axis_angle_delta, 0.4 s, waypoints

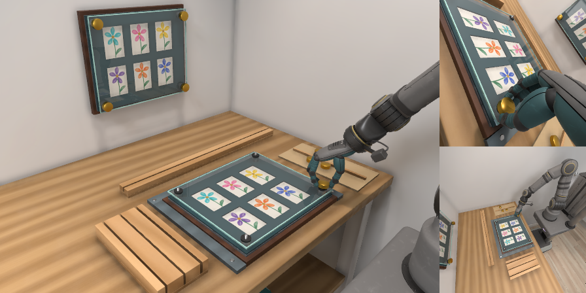R 365 -99 51, 0 0 -100, 90 44 -1, 19, tips 11 24 104, 20 56 105, 5 54 105. Base. Camera 12 585 511, 64 -62 -45, -68 -73 2

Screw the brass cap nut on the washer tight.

position: 0.1 0.2 0.1; rotation: 0.00 -0.02 1.00 5.7; gripper: 0.4; thumb: 0.2 0.6 -0.2; index: 0.0 -0.4 -0.1; middle: 0.0 -0.3 -0.1
base: 0.0 0.0 0.0
